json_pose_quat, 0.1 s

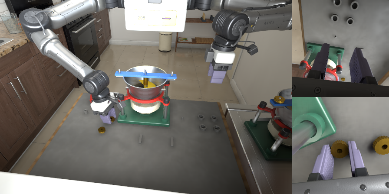R 485 -155 26, 4 17 -98, 97 -26 0, 29. L 447 242 236, 0 0 -100, 100 2 0, 38. Base. Camera 1001 64 549, -79 -9 -61, -12 99 0
{"right": {"position": [0.485, -0.155, 0.026], "rotation": [0.053, -0.791, -0.606, -0.069], "gripper": 0.029}, "left": {"position": [0.447, 0.242, 0.236], "rotation": [0.001, 0.702, 0.713, -0.001], "gripper": 0.038}, "base": [0.000, 0.000, 0.000]}

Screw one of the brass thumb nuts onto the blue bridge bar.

{"right": {"position": [0.485, -0.155, 0.027], "gripper": 0.000}}
